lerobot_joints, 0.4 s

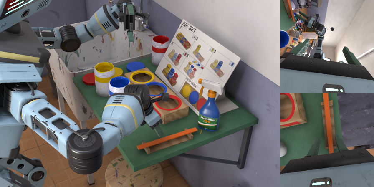R joints 100 77 -77 119 -109 71 41, 495 -383 937, 40 3 -92, 5 -100 -2, 50. L joints 94 1 -20 57 113 -90 -148, 572 -33 1194, -34 -94 0, 1 -1 100, 110. Torso joints 420. Base. Camera -45 -1295 1854, 38 72 -58, 89 -46 0
{"right_j1.pos": 99.8, "right_j2.pos": 77.1, "right_j3.pos": -77.3, "right_j4.pos": 118.6, "right_j5.pos": -108.6, "right_j6.pos": 70.8, "right_j7.pos": 41.1, "right_grip.pos": 45, "left_j1.pos": 93.6, "left_j2.pos": 0.5, "left_j3.pos": -20.5, "left_j4.pos": 56.9, "left_j5.pos": 112.7, "left_j6.pos": -90.3, "left_j7.pos": -147.5, "left_grip.pos": 100, "t1.pos": 419.9, "forward.pos": 0.0, "left.pos": 0.0, "turn_left.pos": 0.0}

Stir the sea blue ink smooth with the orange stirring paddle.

{"right_j1.pos": 100.6, "right_j2.pos": 75.9, "right_j3.pos": -76.4, "right_j4.pos": 120.5, "right_j5.pos": -104.1, "right_j6.pos": 80.3, "right_j7.pos": 47.7, "right_grip.pos": 45, "left_j1.pos": 93.6, "left_j2.pos": 0.5, "left_j3.pos": -20.5, "left_j4.pos": 57.0, "left_j5.pos": 112.6, "left_j6.pos": -90.3, "left_j7.pos": -147.5, "left_grip.pos": 100, "t1.pos": 419.8, "forward.pos": 0.0, "left.pos": 0.0, "turn_left.pos": 0.0}
